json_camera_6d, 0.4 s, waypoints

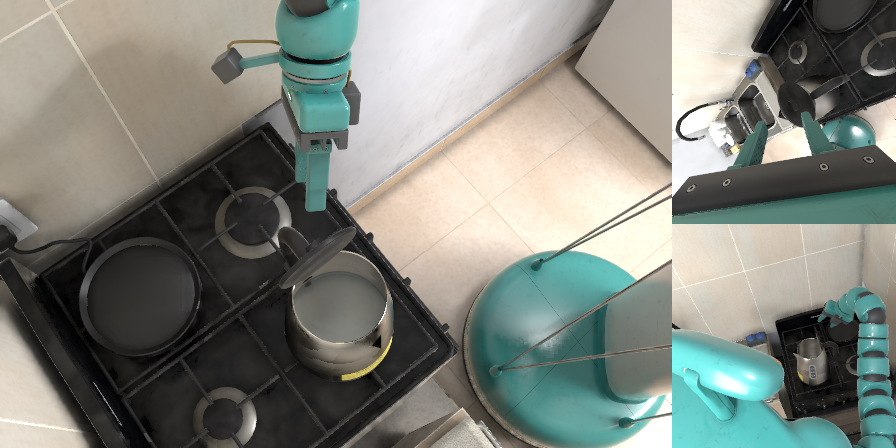R -28 -43 746, -6 81 58, -23 -58 78, 48. Camera 1113, 0 -34 -94
{"arm": {"position": [-0.028, -0.043, 0.746], "rotation": [-0.972, 0.090, -0.218, -0.229, -0.577, 0.784], "gripper": 0.048}}

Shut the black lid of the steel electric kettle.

{"arm": {"position": [-0.047, -0.043, 0.765], "rotation": [-0.849, 0.039, -0.527, -0.501, -0.377, 0.779], "gripper": 0.048}}
